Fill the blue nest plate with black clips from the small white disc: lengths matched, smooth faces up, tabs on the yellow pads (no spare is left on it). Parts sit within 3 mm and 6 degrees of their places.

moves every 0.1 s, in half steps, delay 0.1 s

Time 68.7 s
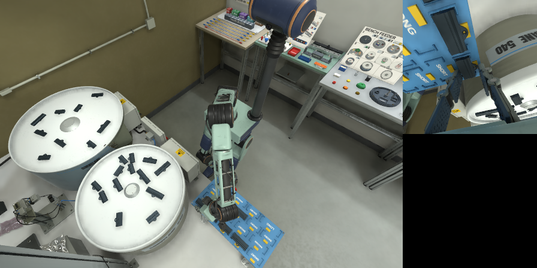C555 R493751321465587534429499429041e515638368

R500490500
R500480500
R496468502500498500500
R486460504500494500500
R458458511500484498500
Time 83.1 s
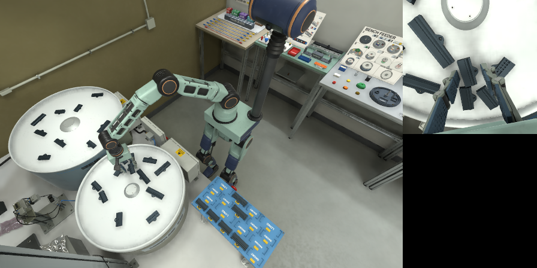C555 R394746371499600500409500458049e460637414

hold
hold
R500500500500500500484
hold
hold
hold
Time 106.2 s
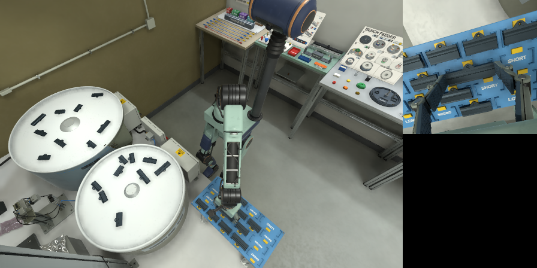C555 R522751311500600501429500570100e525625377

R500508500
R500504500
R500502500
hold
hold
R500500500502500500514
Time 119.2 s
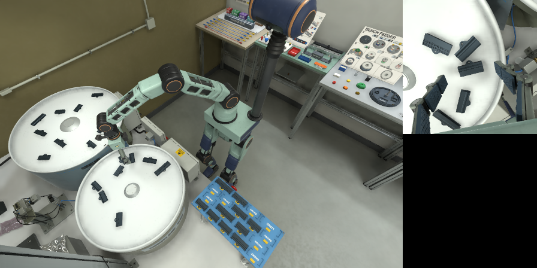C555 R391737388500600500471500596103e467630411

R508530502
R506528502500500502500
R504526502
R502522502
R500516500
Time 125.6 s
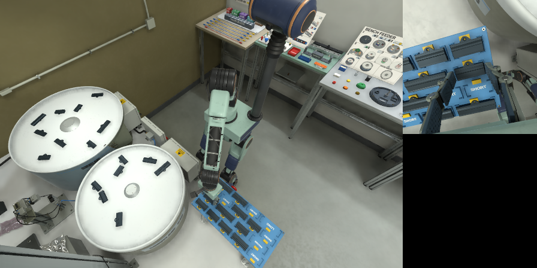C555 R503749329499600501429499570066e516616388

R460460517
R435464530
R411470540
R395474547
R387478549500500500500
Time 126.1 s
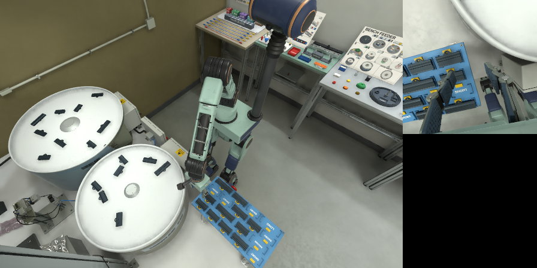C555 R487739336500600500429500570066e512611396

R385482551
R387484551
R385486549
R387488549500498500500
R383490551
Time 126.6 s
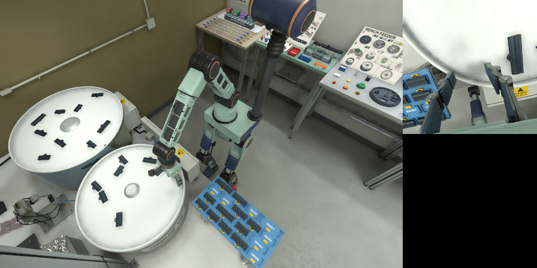C555 R456735350500600500429500570066e501611404

R385492551
R385492551
R387494549
R383494551
R383498551
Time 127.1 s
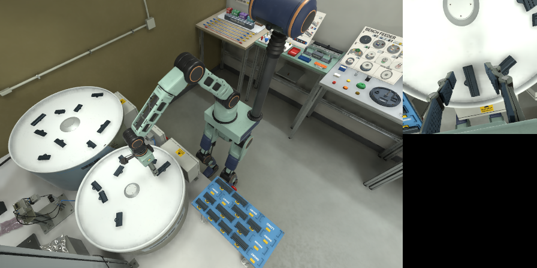C555 R425732364500600500428500570066e487616408

R383500551
R385502549
R387502549
R399506545500500500500
R415510538
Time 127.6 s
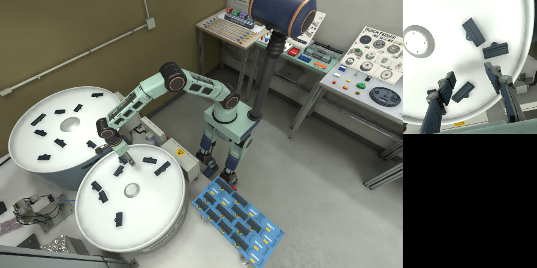C555 R394732378501600500428501570066e469628411

R433512530
R449512521
R466514513
R482514508
R492510504
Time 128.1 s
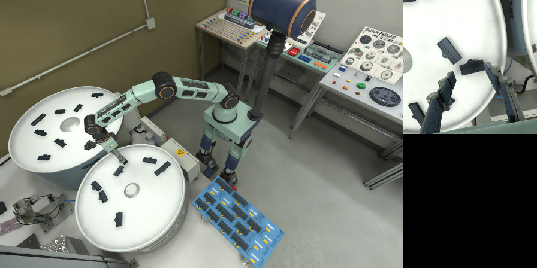C555 R379736384501600500428501569066e458641413

hold
hold
hold
R504514502500500502509
R506528506
R506534506
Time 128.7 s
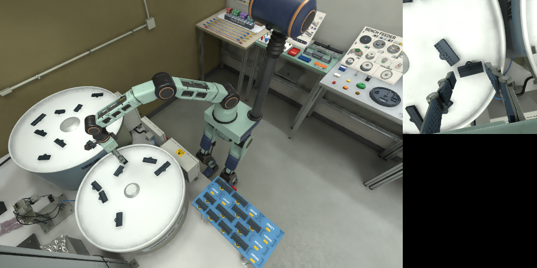C555 R379738385500600500428500569067e458641413

R504532506
R504526504
R502520500
R500514500
R500510500
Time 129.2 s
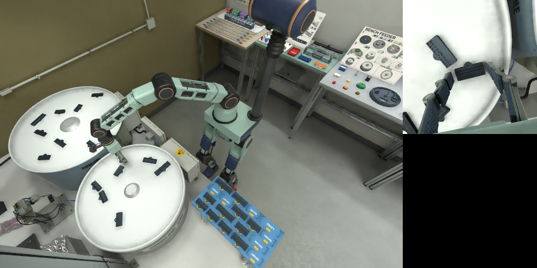C555 R380746386500600500428500569075e457643413

hold
hold
hold
R500500500500500500483
hold
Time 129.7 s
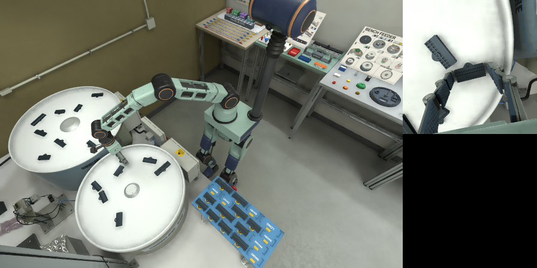C555 R380747386500600500428500569072e457643413

hold
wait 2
R500500500500500500494
R500494500
R500486500
R502474498
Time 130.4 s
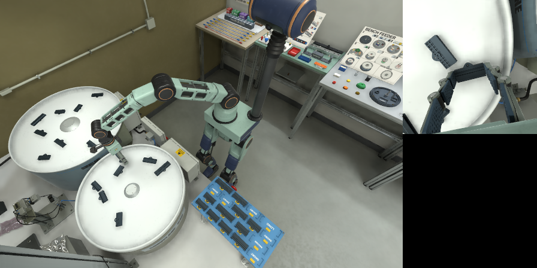C555 R380746386500600500428500569062e457643413

R506462498
R526458491
R554460481
R583466470
R605474463
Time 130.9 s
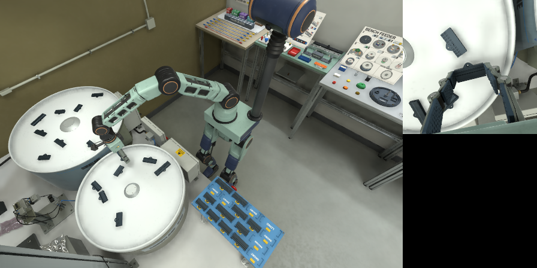C555 R388736383499600500428499570062e463634413

R619484459
R621490459
R621496457
R623498457
R623502457
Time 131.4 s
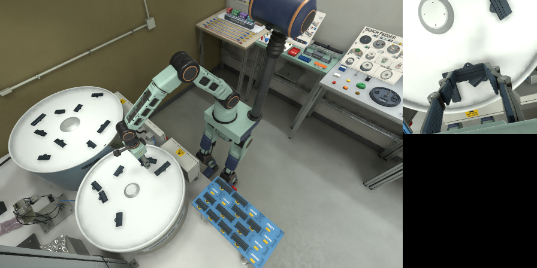C555 R420733372499600500428499570062e482617411

R623504457
R623506457
R619506459
R619510459502502498500
R619512459
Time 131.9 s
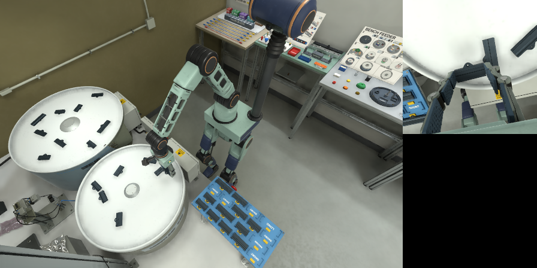C555 R453734360499600500428499570062e499609410

R621514457
R619512459
R621516457
R619520459
R613522461
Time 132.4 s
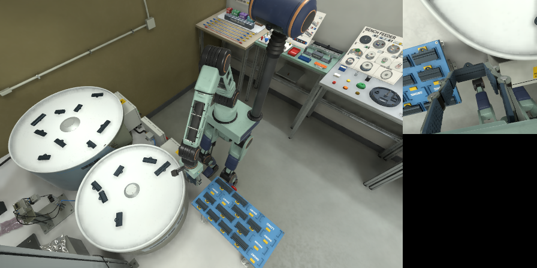C555 R490739347499600501429499570062e513607404

R597522466
R579522472
R557520479
R542520487
R526518491
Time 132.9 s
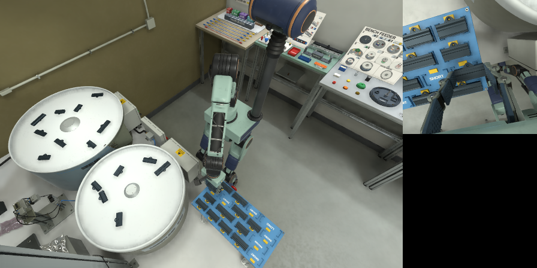C555 R508745340500600501429499570062e519609398

R512512496
R504506498
hold
hold
R500508500
R498518500498502502500
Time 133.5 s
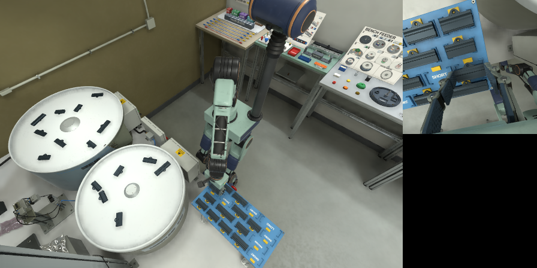C555 R511747340500600501429499570062e520610396

R498522500
R500518502
R500514500
R500510500
hold
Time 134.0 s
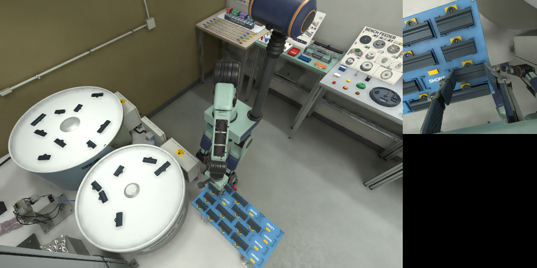C555 R511752340499600500429499571062e519612392

hold
R500500500500500500515
R500500500500500500503
R500498500
R500492500
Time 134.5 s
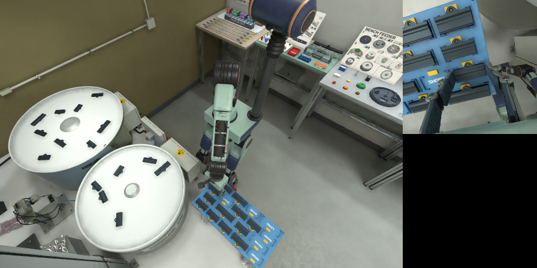C555 R511752340499600500430499571069e519612392

R498482500
R496472502500498500500
R488466506
R464466517500494500500
R439472528500488500500
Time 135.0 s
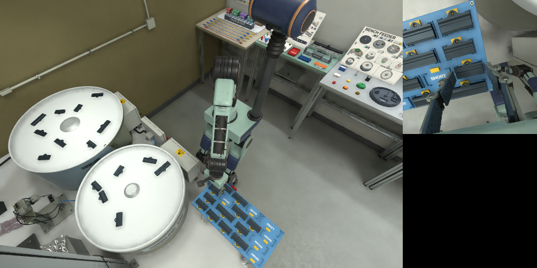C555 R510746340499600500429499570066e520610397

R415474538500484500500
R403478544502482498500
R397480547502482500500
R395484547500482500500
R395484549500482500500
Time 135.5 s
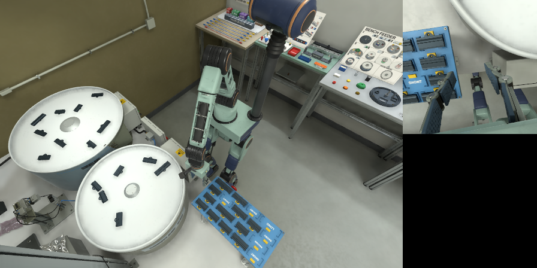C555 R484739352500600500418500558066e509606408

R395486549502480500500
R395488549502480502500
R395490549500482502500
R395490549500482500500
R395494549502480500500
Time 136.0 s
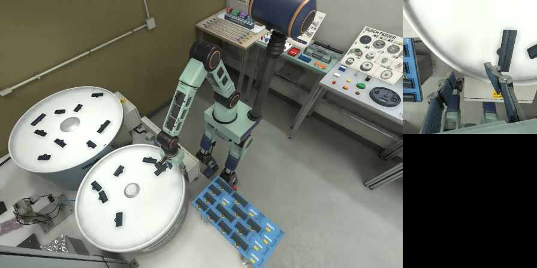C555 R459736364500600500410500544066e501607413

R395496547502480502500
R397498545500482502500
R407500542500484502500
R421502538500486502500
R439504530500488502500
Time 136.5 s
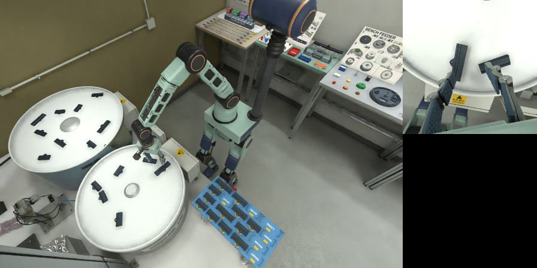C555 R431735377501600500404500528066e488611417

R453508521500492502500
R468512515500496500500
R482512506500498500500
R492506502
hold
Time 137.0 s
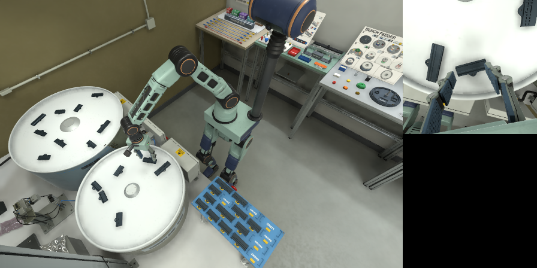C555 R419737382501600500402501521066e480616418

hold
hold
R502514504500500500525
R504526508
R502532510500500502500
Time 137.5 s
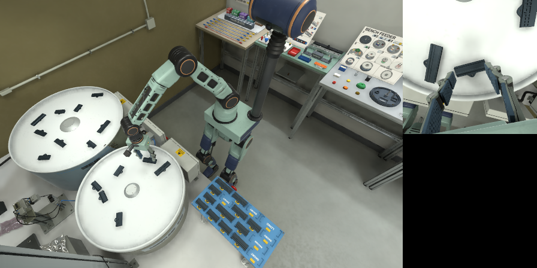C555 R419738383500600500402500521066e480616418

R500528508
R502526504
R500522500
R500516500
R500512500
